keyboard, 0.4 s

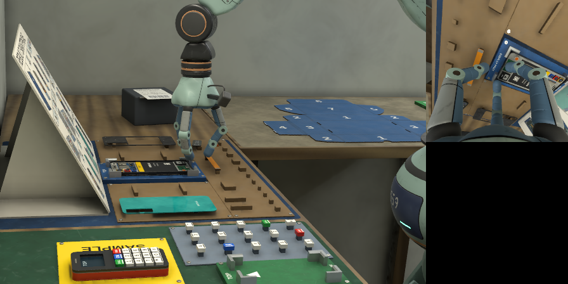R -14 390 1362, 4 100 -5, -99 3 -14, 35, tips 0 -25 147, 22 13 147, -23 13 147. Base. Camera 435, 1 26 96, 100 -6 0

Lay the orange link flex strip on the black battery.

> d27 f3 w31 i3 q4 j2 x32 thumb 0 12 -6 index -14 -8 -9 middle 14 -8 -9
